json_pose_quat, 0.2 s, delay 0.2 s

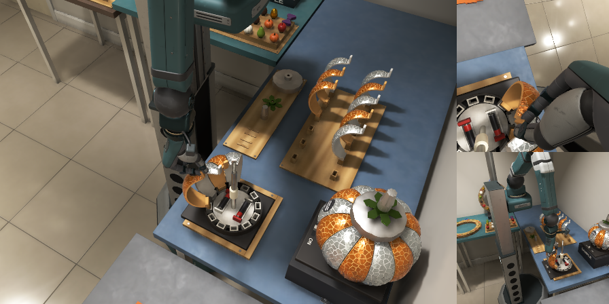R 147 -386 194, 55 26 -79, -74 -30 -61, 0, tips 16 35 125, 17 52 124, 6 45 63. Base. Camera 419 -864 978, -23 56 -79, 92 38 0
{"arm": {"position": [0.147, -0.386, 0.194], "rotation": [0.277, -0.788, 0.525, -0.164], "gripper": 0.000, "thumb": [0.016, 0.035, 0.125], "index": [0.017, 0.052, 0.124], "middle": [0.006, 0.045, 0.063]}, "base": [0.000, 0.000, 0.000]}

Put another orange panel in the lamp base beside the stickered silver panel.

{"arm": {"position": [0.170, -0.377, 0.188], "rotation": [0.279, -0.787, 0.525, -0.164], "thumb": [0.016, 0.048, 0.121], "index": [0.018, 0.047, 0.122]}}
